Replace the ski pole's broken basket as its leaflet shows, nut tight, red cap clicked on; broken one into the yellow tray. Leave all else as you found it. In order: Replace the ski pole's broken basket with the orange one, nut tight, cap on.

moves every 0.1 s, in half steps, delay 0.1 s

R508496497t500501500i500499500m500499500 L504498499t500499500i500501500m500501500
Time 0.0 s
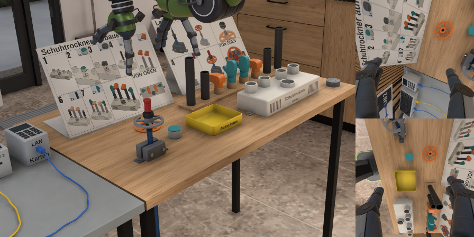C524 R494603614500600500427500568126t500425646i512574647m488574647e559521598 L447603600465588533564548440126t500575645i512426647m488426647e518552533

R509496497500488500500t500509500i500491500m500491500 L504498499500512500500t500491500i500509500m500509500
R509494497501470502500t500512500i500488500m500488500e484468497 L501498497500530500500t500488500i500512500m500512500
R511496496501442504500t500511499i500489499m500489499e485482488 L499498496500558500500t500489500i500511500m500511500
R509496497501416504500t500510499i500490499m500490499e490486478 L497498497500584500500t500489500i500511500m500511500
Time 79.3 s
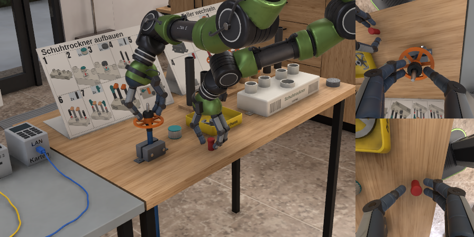C524 R514663576506600496579493438035t500473645i512526646m488525647e606576572 L471636570508600506419510442035t500526645i512474647m488474647e532561507

R502498498 L503498494498352500500
L503496494498352498500
L505496495500352498500
L505496497500354498500
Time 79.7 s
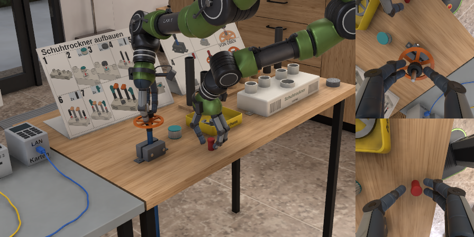C524 R514663576506600496579493439035t500473645i512526646m488525647e606576572 L471636570500600510493510401035t500527645i512474647m488474647e523551517

L505498497500354498500
L505496497500352498500
L505496497500352498500
L506498499500352498500
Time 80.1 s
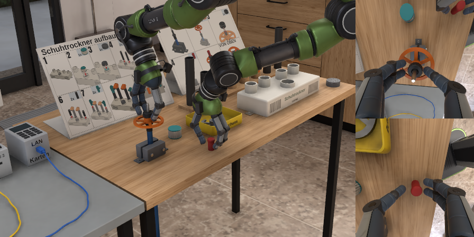C524 R514663576506600496579493438035t500473645i512526646m488525647e606576572 L471636570492600506572510431035t500527645i512474647m488474647e516542520

L504498499502352498500
L504498499502352498500
L502498500504352499500
L502498500504352499500
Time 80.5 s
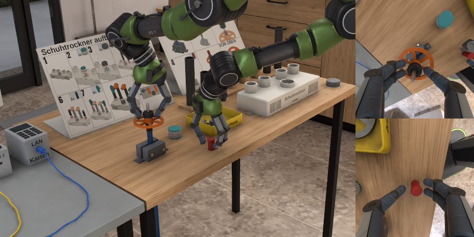C524 R514663576506600496579493438035t500473645i512526646m488525647e606576572 L471636570490600498599510511035t500527645i512474647m488474647e517550512

L502498500504352501500
L500498500502352500500
L500498500502352500500
L500498500504352503500
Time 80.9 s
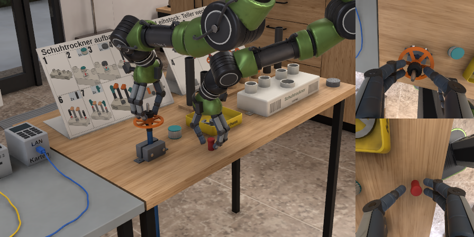C524 R514663576506600496579493438035t500473645i512526646m488525647e606576572 L471636570495599491555510583035t500527645i512474647m488474647e524560502

L500498500504354503500
L500498500504362503500
L498498502504400503500
hold
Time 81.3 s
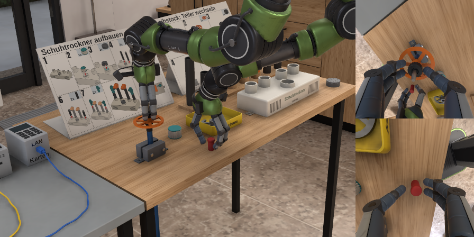C524 R514663576506600496579493438035t500473645i512526646m488525647e606576572 L471636570503600491474510596035t500527645i512474647m488474647e532566496

hold
hold
hold
L502498498
Lt500495500i500505500m500505500
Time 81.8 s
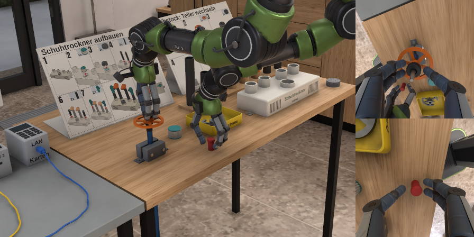C524 R514663576506600496579493438035t500473645i512526646m488525647e606576572 L471636571504600492461509592035t500527645i512474647m488474647e534567496

L502498498500498502500
L502498498t500495500i500505500m500505500
Lt500495500i500505500m500505500
Lt500495500i500505500m500505500
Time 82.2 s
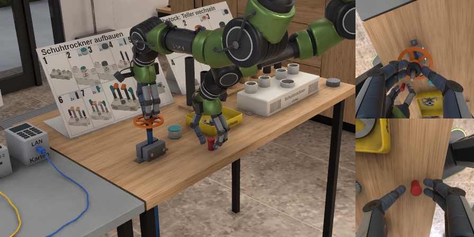C524 R514663576506600496579493438035t500473645i512526646m488525647e606576572 L471636571503600492460509591025t500521646i512479647m488479647e535567496

L502498498500502500500t500499500i500506500m500505500
Lt500494497i500505498m500505498
Lt500479490i500516493m500516493
Lt500466481i500526488m500525488
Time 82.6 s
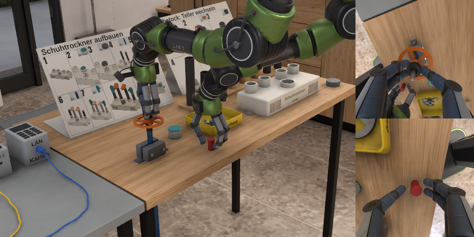C524 R514663576506600496579493438035t500473645i512526646m488525647e606576572 L471636570503600492461509592021t500520645i512482647m488482647e535567496

Lt500464478i500529486m500528487
L502498498500520500500
L505498497500560500500t500466480i500529486
L504498497500602500500i500529485m500527487
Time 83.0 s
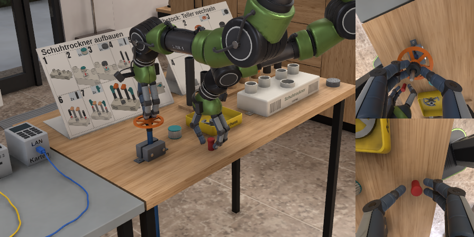C524 R514663576506600496579493438035t500473645i512526646m488525647e606576572 L471636571503600491466509594018t500517644i512482646m488483646e534567496

L505498497500630498500
L505498497500642498500
L504498497500648498500
L503498494500650498500
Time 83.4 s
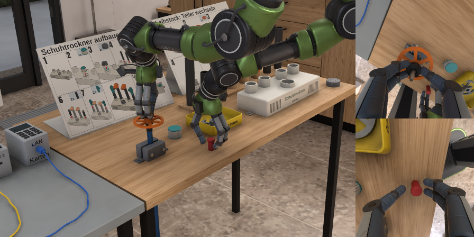C524 R514663576506600496579493438035t500473645i512526646m488525647e606576572 L472636571496600491538510592018t500517644i512482646m488483646e529564499

L503498494500650498500
L501498494500648498500
L501498494498648498500
L501498494498648498500
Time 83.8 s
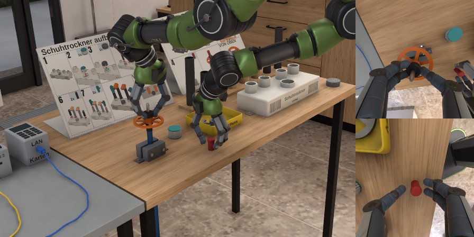C524 R515663576506600496579493438035t500473645i512526646m488525647e606576572 L472636570490599498595510529018t500518644i512483646m488483646e520555507

L499498494498650498500
L499498496498650498500
L499496496496650499500
L499496496498650500500
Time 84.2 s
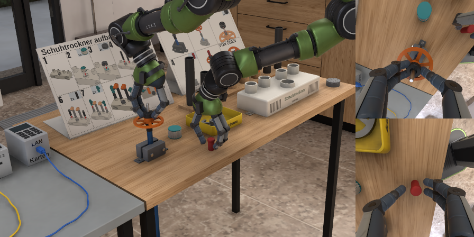C524 R514663576506600496579493439035t500473645i512526646m488525647e606576572 L472636570492600506583510445018t500518644i512483646m488483646e515545517

L498496498498650502500
L498498498498648502500
L498498500498648502500
L498496500498648502500
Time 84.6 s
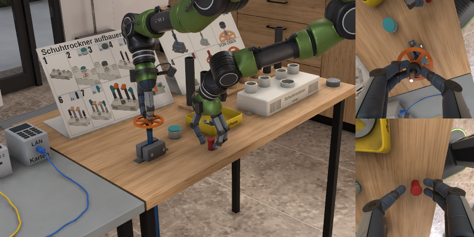C524 R514663576506600496579493439035t500473645i512526646m488525647e606576572 L471636569500600510511510401018t500518644i512483646m488483646e519546519

L498496500497650504500
L500498502499650504500
L500498502499650504500
L502496502500644502500
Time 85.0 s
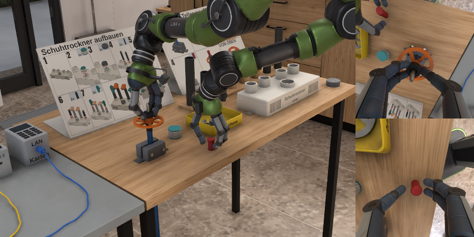C524 R514663576506600496579493438035t500473645i512526646m488525647e606576572 L471637570507600507431510428018t500518644i512482646m488483646e528556512

L502496500499624504500
L502496500499602504500
L502496500502582502500
L502496500502568502500
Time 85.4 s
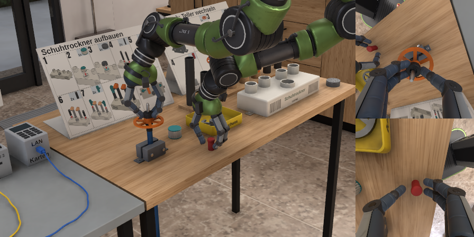C524 R514663576506600496578493438035t500473645i512526646m488525647e606576572 L471637570509600500401509490018t500518644i512483646m488483646e534563504

L502496500502554502500
L502496500502542502500
hold
L502498498500514500500
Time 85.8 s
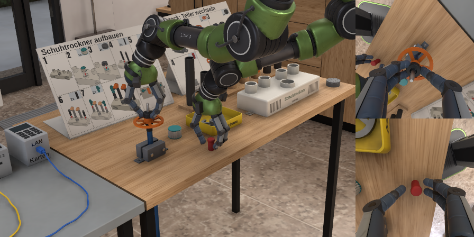C524 R514663576506600496578493438035t500473645i512526646m488525647e606576572 L471636570508600498402509519018t500517644i512482646m488483646e536565500

hold
hold
hold
L503498496500520500500
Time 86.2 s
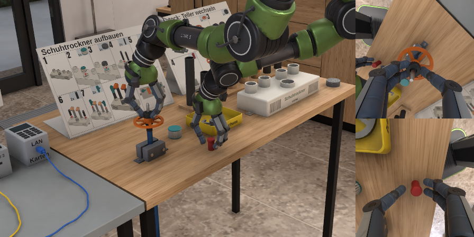C524 R514663576506600496579493438035t500473645i512526646m488525647e606576572 L471636570508600498403509522017t500517644i512482646m488484646e536566500

L503498496500538500500
L503498496500550500500t500467481i500531485
L503498496500550500500
L501498494500538500500
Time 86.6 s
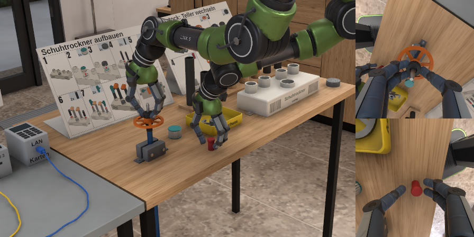C524 R514663576506600496578493438035t500473645i512526646m488525647e606576572 L471636571508600496409509541017t500517644i512480646m488486645e536566499

Li500533483m500522489
hold
hold
hold
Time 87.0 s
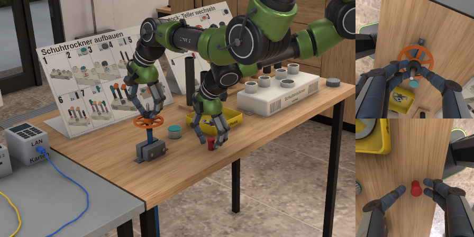C524 R514663576506600496578493438035t500473645i512526646m488525647e606576572 L471636571507600495415509551016t500517643i512480647m488488645e536567498

Rt500503500i500496500m500496500 Lt500475488i500527488m500516493
R499500496500498502500t500504500i500495500m500495500 L499498490500500500500t500491497i500510497m500505498
Rt500504500m500495500 Lt500501500i500499500m500499500
R501498496500500500500t500504500i500495500m500495500 L497498490500502500500t500502500i500498500m500498500
R501498496500502500500t500504500i500495500m500495500 Lt500503500i500497500m500497500
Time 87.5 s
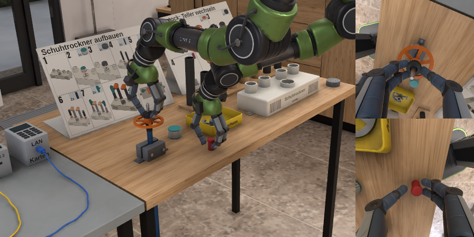C524 R514664576505600496579493439027t500477645i512521646m488521647e606576572 L471636571508600496414509551020t500519644i512478647m488486645e536567498

Rt500504500i500495500m500495500 Lt500503500i500497500m500496500
Rt500504500i500495500m500495500 Lt500507501i500496500m500489501
Rt500504500i500495500m500495500 Lm500489500
Rt500504500i500495500m500495500 Lt500504501i500499500m500490500
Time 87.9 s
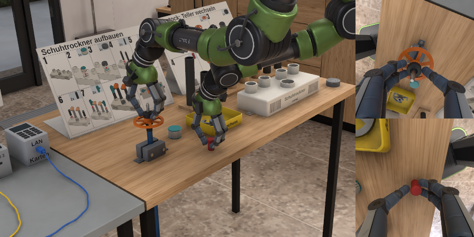C524 R514663575505600496578493438016t500482645i512515646m488515647e606576572 L471636570508600495415509552031t500525644i512475647m488478646e536567497

Rt500504500i500495500m500495500 Lm500497500
Rt500499500i500500499m500495500
Rm500494500 L502494500
Rt500504499i500496499m500497499 L502478498m500501500
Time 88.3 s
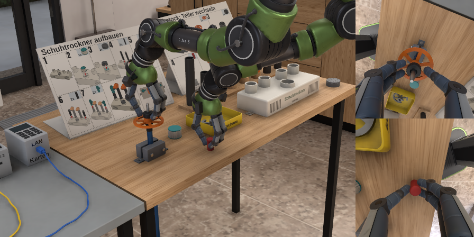C524 R514663575505600496578493438012t500483646i512513647m488510647e606576572 L471636570508600495415509552036t500527645i512474647m488473646e536567497

Rt500512496i500491498m500495497 L502458498
Ri500492498m500496497 L502440498
R502494498t500511496i500491497m500494497 L499428496500498500500
R502476498i500490496 L486424482500486500500
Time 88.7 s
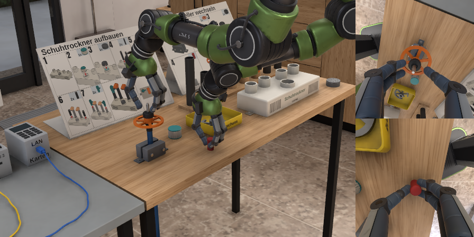C524 R514663576505600496578493438009t500485645i512513647m488509646e606576572 L471629570507600496415509552036t500527645i512474647m488473646e537567497

R500450500 L469428463500472500500
R492416499i500489496 L449446445500456500500
R482390496500502500500t500510496m500493497 L434466433500446500500
R469376494500504500500t500511495i500488495 L425482425500440500500
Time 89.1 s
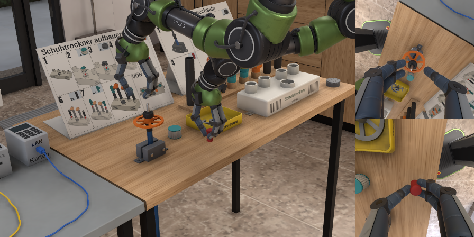C524 R513654576505600496578493438008t500485645i512513647m488509646e608576572 L465618564508600497407508536036t500527645i512474647m488473646e536567496

R457372492500506500500t500513494i500487494m500491496 L424488423500436500500
R445374490500506498500t500514494i500486494m500490496 L424488423500436500500
R439378492500506498500 L424488423498436502500
R429384490500506498500i500485494 L424488421498436502500
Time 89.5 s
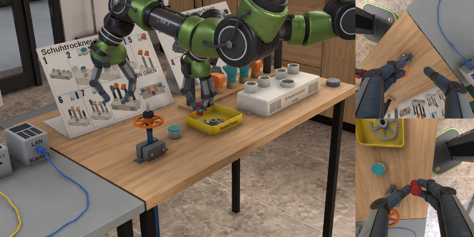C524 R506632574505600496576493436007t500486644i512513647m488508646e604576572 L452616551509600501400509499036t500527645i512474647m488473646e530566494

R417394489500508500500m500491496 L426488423498436500500
R401414487500508500500 L427488426500438500500
R387440487500510500500 L433488430500444500500
R381476486500510500500 L445492442500454502500
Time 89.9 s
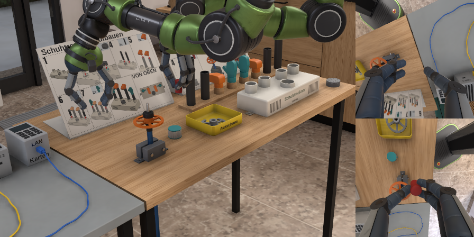C524 R490616573505600495573493432007t500486644i512513647m488508646e588577571 L439614538508600504408509463036t500527645i512474647m488473646e522563494

R385506486500510500500 L460494456498466502500
R417530489 L479496475498480502500
R450540493
R482532498
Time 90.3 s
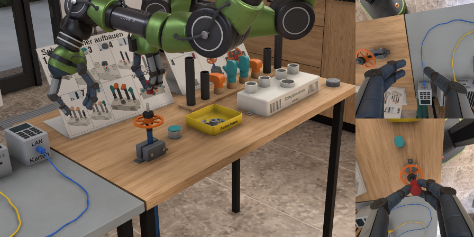C524 R472617570506600495570492429007t500486644i512513647m488508646e568573569 L431614531507600505417508446036t500527645i512474647m488473646e517560493

R496516499 L504496501500500500500
hold
hold
Ri500484493
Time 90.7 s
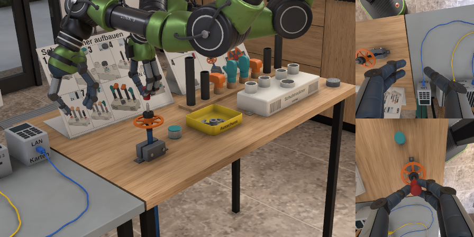C524 R471620570505600495570493429007t500486644i512513647m488508646e566573568 L432613531507600505417508445036t500527645i512474647m488473646e517560493

hold
hold
hold
L504498501
hold
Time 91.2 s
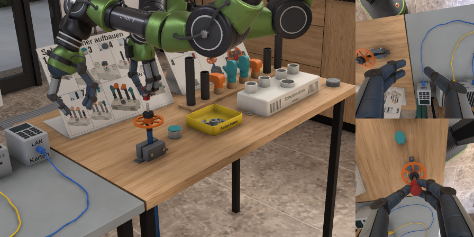C524 R470620570505600495570493429007t500486644i512513647m488508646e566573568 L431613531507600505417508445036t500527645i512474647m488473646e517559493

hold
L502498500
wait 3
R502502498501500496500
R502506498501500494500t500513495i500483492m500492497
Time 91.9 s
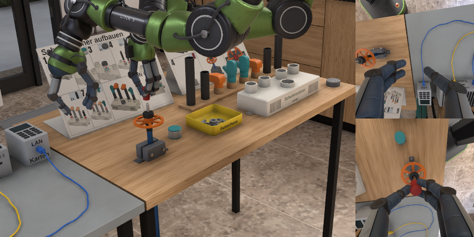C524 R471620570505600495570493429007t500486644i512513647m488508646e566573568 L432613532507600505417508445036t500527645i512474647m488473646e517559493

R502510498501500492500
R500516498501500492500
R500524498
R502530498
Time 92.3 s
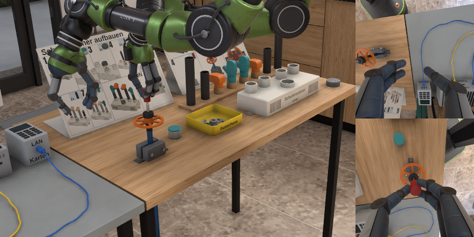C524 R471622570509599495570490429007t500486645i512512646m488508646e564572568 L432613532507600505417508445036t500527645i512474647m488473646e517559493

R504530499
R504528499
R502522500
R502520500
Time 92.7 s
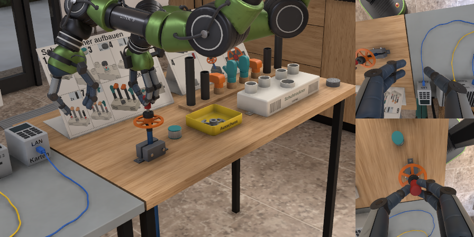C524 R471627570510599496569490429007t500486645i512512646m488508646e564572568 L432613532507600505417508445036t500527645i512474647m488473646e517559493

R500516500
R502516498
R502516500
hold
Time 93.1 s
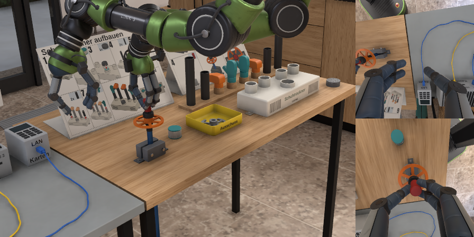C524 R471629570510599496569490429007t500486644i512512646m488508646e563572568 L432613531507600505417508445036t500527645i512474647m488473646e516559493

R502512500500500498500
hold
hold
R504506499
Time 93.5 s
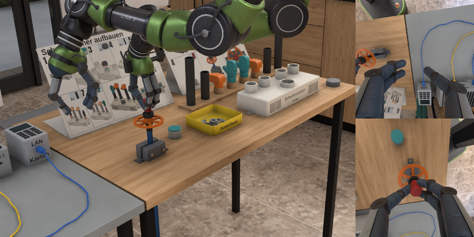C524 R470630570510599496569490429007t500486644i512513646m488508646e563572568 L432613531507600505417508445036t500527645i512474647m488473646e516559494

R504500499
R504494499
R502492500
R502492500
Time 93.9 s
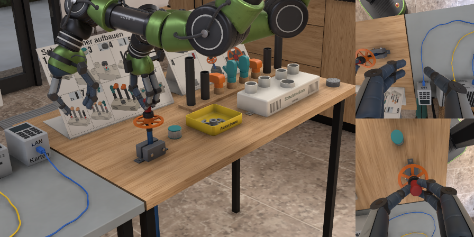C524 R471629570511599496569490429007t500486644i512513646m488508646e563572568 L432613532507600505417508445036t500527645i512474647m488473646e516559493

hold
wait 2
Rt500506498i500491497m500496499
R502494498500498500500t500501500i500500501m500501500
Rt500499500i500501500m500501500
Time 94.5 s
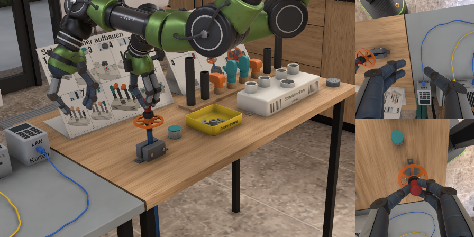C524 R471629570511599496569490429008t500486645i512513646m488508646e563572568 L432613532507600505417508445036t500527645i512474647m488473646e517560493

R502494498500496500500t500497499i500502499m500502499
R502496500500496500500t500497499i500503499m500503499
R502494500t500492500i500508500m500513500
R502478500500498500500t500484501i500517500m500521500
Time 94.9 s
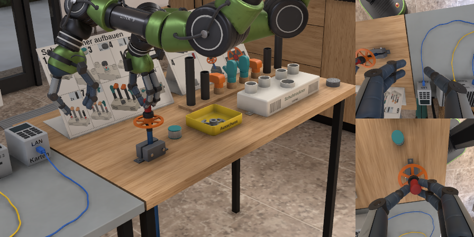C524 R471628570511599496571490430014t500483644i512516646m488511646e564572568 L432613532507600505417508445036t500527645i512474647m488473646e517559493

R504458501t500482501i500518500m500522501
R510436503t500488500m500515500
R523424509t500494500
R551432525
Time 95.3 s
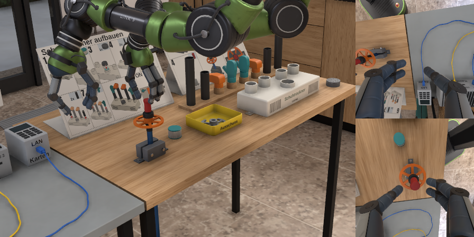C524 R471622570511599496571490431051t500465645i512533647m488533647e564572568 L432613532507600505417509445036t500527645i512474647m488473646e517559493

R581450541
R602472554
R609486559
R607494559
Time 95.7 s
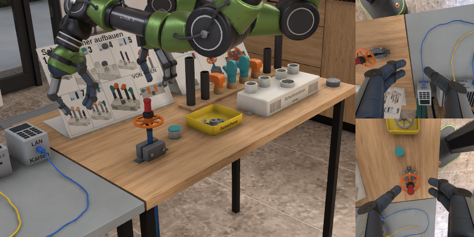C524 R482613576510599496571490431055t500463645i512536646m488536646e573575570 L431613531507600505417509445036t500527645i512474647m488473646e517559493

R602496554
R583496544
R560496530
R536498517
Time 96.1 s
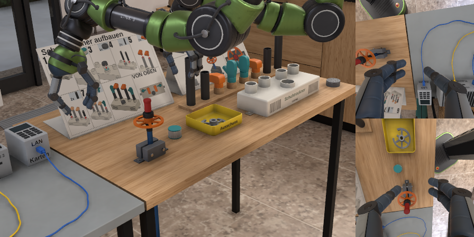C524 R499612586510599496571490431055t500463645i512536646m488536646e590577571 L432613532507600505417508445036t500527645i512474647m488473646e516559493

hold
hold
hold
hold
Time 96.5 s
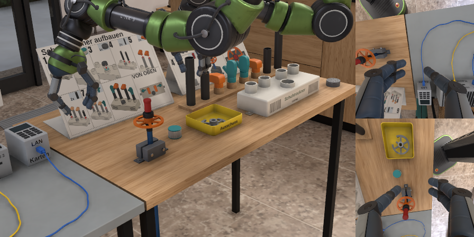C524 R503612588511599496571490431055t500463645i512536646m488536646e593577571 L432613532507600505417508445036t500527645i512474647m488473646e516559493

hold
hold
hold
hold
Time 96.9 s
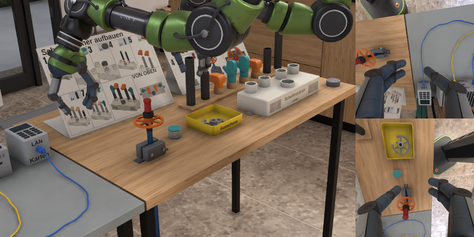C524 R503612588511599496571489431055t500463645i512536646m488536646e593577571 L432613532507600505417508445036t500527645i512474647m488473646e516559493

hold
hold
hold
hold
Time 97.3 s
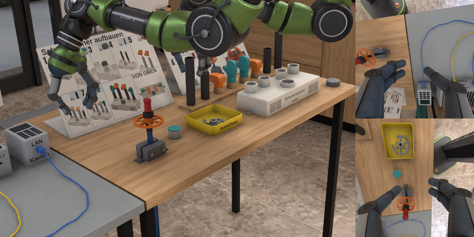C524 R503612588511599496571489431055t500463645i512536646m488536646e593577571 L432613532507600505417508445036t500527645i512474647m488473646e516559493

done
